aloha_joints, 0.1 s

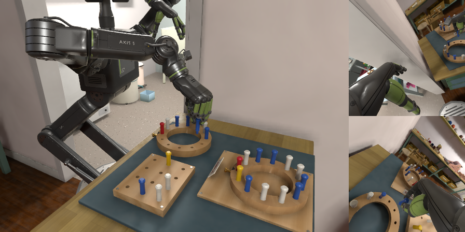R joints -35 116 36 110 75 -60 62, 499 -373 122, 1 -2 -100, 96 -29 2, 0, tips 15 36 124, 16 58 125, 7 44 63, -10 42 57, -22 41 51. L joints 140 19 -80 114 107 -98 98, 296 -4 309, 0 0 -100, -100 0 0, 96, tips 15 12 123, 21 -106 124, 4 -106 125, -13 -107 122, -28 -104 102. Torso joints 282. Camera 600 -1012 441, -24 87 -43, 96 26 0
[2.445, 0.324, -1.388, 1.987, 1.876, -1.712, 1.705, 1.00, 0.015, 0.012, 0.123, 0.021, -0.106, 0.124, 0.004, -0.106, 0.125, -0.013, -0.107, 0.122, -0.028, -0.104, 0.102, -0.611, 2.024, 0.631, 1.922, 1.316, -1.051, 1.079, 0.00, 0.015, 0.036, 0.124, 0.016, 0.058, 0.125, 0.007, 0.044, 0.063, -0.010, 0.042, 0.057, -0.022, 0.041, 0.051, 0.282]

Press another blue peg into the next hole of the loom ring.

[2.446, 0.322, -1.387, 1.985, 1.877, -1.712, 1.705, 1.00, 0.015, 0.012, 0.123, 0.021, -0.106, 0.124, 0.004, -0.106, 0.125, -0.013, -0.107, 0.122, -0.028, -0.104, 0.102, -0.711, 2.079, 0.636, 1.922, 1.247, -0.973, 1.174, 0.00, 0.015, 0.043, 0.122, 0.017, 0.050, 0.122, 0.007, 0.044, 0.063, -0.010, 0.042, 0.057, -0.021, 0.041, 0.052, 0.281]
